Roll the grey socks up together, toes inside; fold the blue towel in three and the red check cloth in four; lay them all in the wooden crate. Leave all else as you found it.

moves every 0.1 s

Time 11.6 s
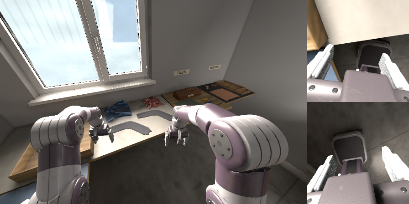C533 R530632341500600500600500508094e541541282 L419644354500600499600500508094e437553297 E496533

R500499499 L500499499
R500498499 L500498499
R500494499e500494501 L500493499e500494500
R501488499e500488501 L501487499e500488501
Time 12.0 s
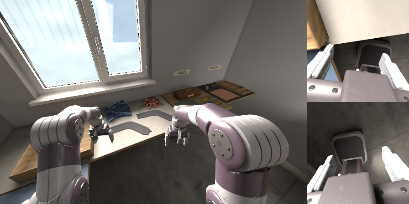C533 R530631341500600500600500508094e541542281 L419644354500600499600500508094e438554297 E496533

R501482499e500482501 L501482499e500482501
R500478499e500480500 L501478499e500480500
R500473499e500478498 L500473499e500478499
R500474499e500478499 L500474499e500478499
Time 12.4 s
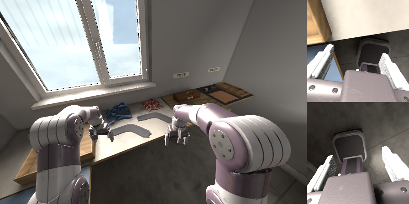C533 R530630341500600500600500508094e541542281 L419642354500600499600500508094e438554297 E496533

R501475499e500477500 L500476499e500478500
R501478499e500478501 L501478499e500479501
R500478499e500478501 L501477499e500478500
R500479499e500479501 L500478499e500479500
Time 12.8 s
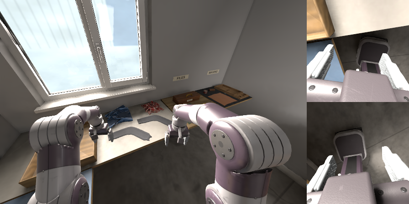C533 R530630341500600500600500508094e541542281 L419642354500600499600500508094e438554296 E496533

R500478499e500479500 L500478499e500479501
R500478499e500479500 L500478499e500479501
R501478499e500479500 L501478499e500479501
R501479499e500479501 L500478499e500479501
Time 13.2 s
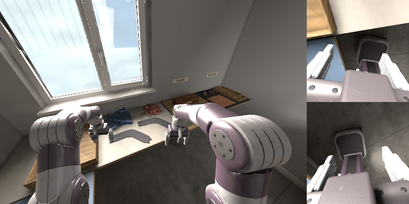C533 R530630341500600500600500508094e541542281 L419642354500600499600500508094e438554297 E496533

R500478499e500479501 L500478499e500479500
R500478499e500479500 L500478499e500479500
R500479499e500480500 L501478499e500479501
R501479499e500480500 L501480499e500480501
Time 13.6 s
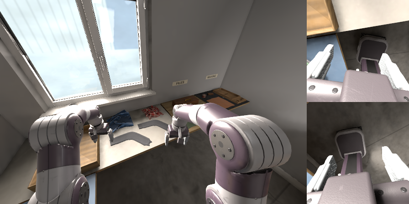C533 R530630341500600500600500508094e541542281 L419642354500600499600500508094e438554297 E496533

R501479499e500480501 L501480499e500480501
R501482499e500480502 L500481499e500480501
R500487499e499483503 L500486499e499483502
R500493499e500490502 L500492499e499491502
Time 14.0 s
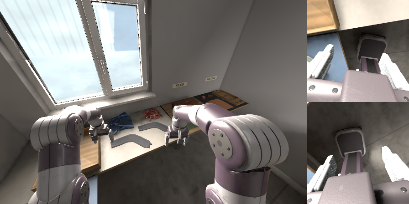C533 R530632342500600500600500508094e541541282 L419644354500600499600500508094e437554297 E496533

hold
hold
hold
hold
hold
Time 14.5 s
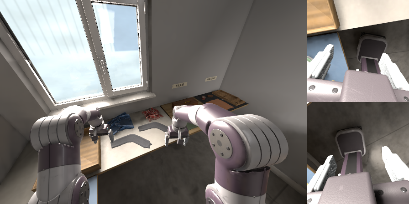C533 R530632342500600500600500508094e541541282 L419644354500600499600500508094e437553297 E496533

B502499501
B509497505
B519494511
R501500502 B528491517
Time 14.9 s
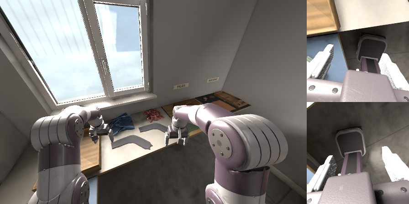C532 R530631342500600501600500508094e541541282 L419643355500600500600500508094e438553298 E496533

B538488522
B546485526
B552484530
L501500501 B557483533
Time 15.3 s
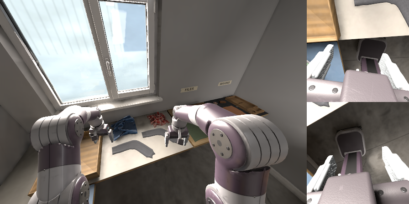C533 R530632342500600500600500508094e541541278 L419644355500600499600500508094e437553295 E496533

B561482536
B564480538
B565480538
B563481536
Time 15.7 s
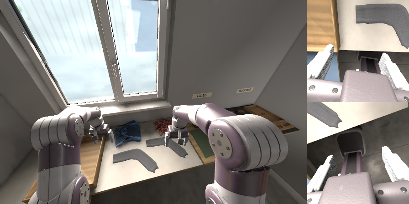C533 R530632342500600500600500508094e540541277 L419644354500600499600500508094e437553294 E496533

B560482535
B556483533
B551484529
B544486526
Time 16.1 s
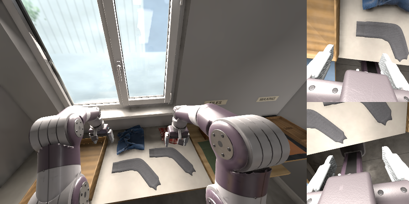C533 R530632341500600500600500508094e541541278 L419644354500600499600500508094e437553294 E496533

B536489521
B527491516
B517494510
hold
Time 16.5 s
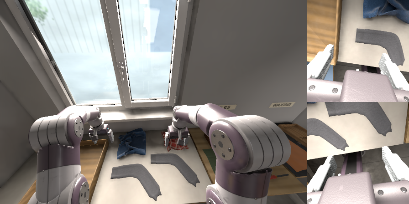C533 R530632340500600500600500508094e541541279 L419644353500600499600500508094e437553295 E496533

hold
hold
hold
hold
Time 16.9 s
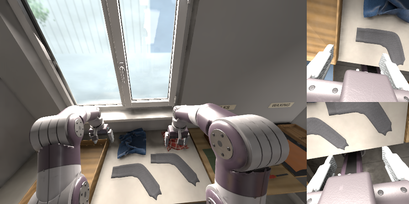C533 R530631342500600500600500508094e541541282 L419644355500600499600500508094e438553298 E496533

hold
hold
hold
hold
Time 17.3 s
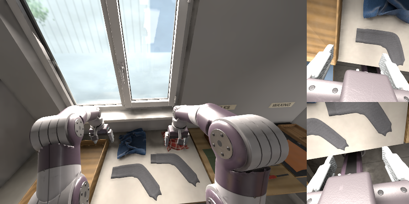C533 R530632341500600500600500508094e541541281 L419644354500600499600500508094e437553297 E496533

hold
E500501
E503517
E509544
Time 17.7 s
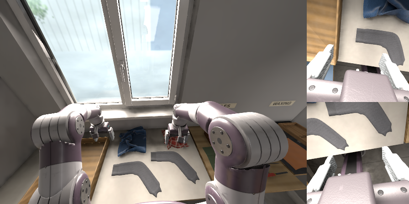C535 R531631342500600500600500507094e542540282 L419643355500600499600500508094e438553298 E496535

E514570
E516581
E513568
hold
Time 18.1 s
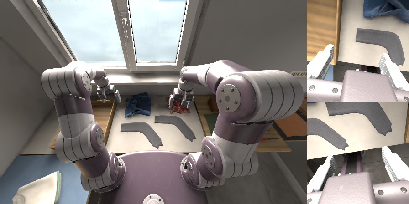C552 R537625343500600500600500501094e545534283 L427637363500600499600500502094e442547305 E500553

hold
hold
hold
hold
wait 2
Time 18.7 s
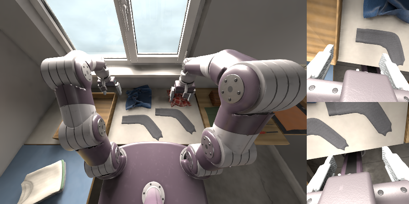C554 R538624343500600500600500501094e545533283 L428637364500600499600500501094e443546306 E500555

R497505496500495500486
R492512492500489500500
R487522487500482500500
R482531482500475500500
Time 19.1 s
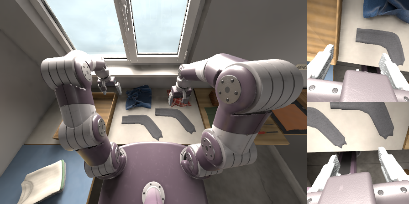C554 R534632340500600500598500521080e544534283 L428637364500600499600500501094e443546306 E500555

R477541478500469500500
R474548476500464501500
R474552475500464501500
R475554476500465501500
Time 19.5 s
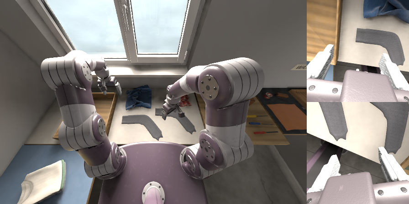C554 R523653330501600500575500567080e538538290 L428637364500600499600500501094e443546306 E500555

R476554478500467501500
R477554479500468501500
R478555479501470501500
R479555479501471501500
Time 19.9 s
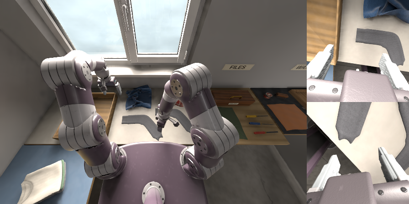C554 R513677320501600500536500593080e525550303 L428637364500600499600500501094e443546306 E500555

R482549482500475501500
R485542486500479501500
R489531489501485501500
R494520493501491501500
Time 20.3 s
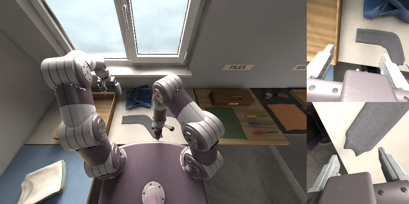C554 R508694315500600500509500600080e513566310 L428637364500600499600500501094e443546306 E500555

R498509496
R500502498500499500500
hold
hold
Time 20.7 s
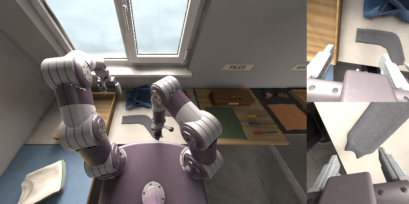C554 R507695315500600500507500600080e511568310 L428637364500600499600500501094e443546306 E500555

hold
hold
L501498498
R501499499 L502498498
hold
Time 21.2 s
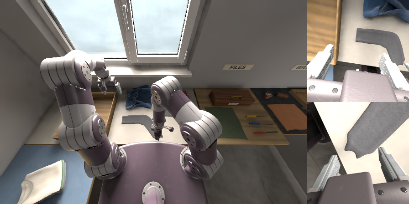C554 R507695315500600500507500600080e511568310 L428636364500600499600500501094e443546306 E500555

hold
hold
R500506498
R500515498
R499525498
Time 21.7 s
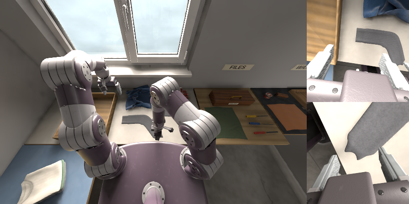C554 R507698314500600499507501600080e510571312 L428636364500600499600500501094e443546306 E500555

R498531498
R499529498
R500522498
R501513498
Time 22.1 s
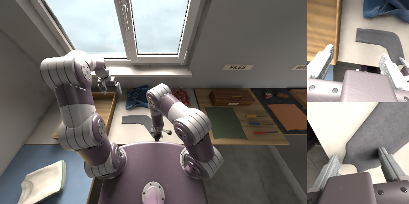C554 R506710314501600499507501600080e506583315 L428636364500600499600500501094e443546305 E500555

R501507499
R501506499
hold
hold
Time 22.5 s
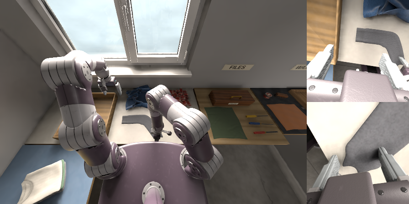C554 R506711314500600502507498600080e505584316 L428637365500600499600500501094e443546307 E500555

hold
hold
R501505499497499501490
R501504499497499500490
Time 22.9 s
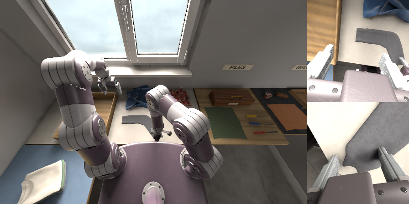C554 R506711314500600502507498600080e505584316 L428636364500600499600500501094e443546306 E500555

R501505499498500500490
R501505498498500500490
R501504498497500500490
R502504497497500500490
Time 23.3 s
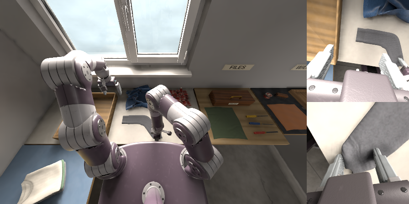C554 R506711314500600502507498600060e505584315 L428636364500600499600500501094e443546306 E500555

R502504497497500500490
R502503497497499500490
R502503497498500500490
R502503497498500500490
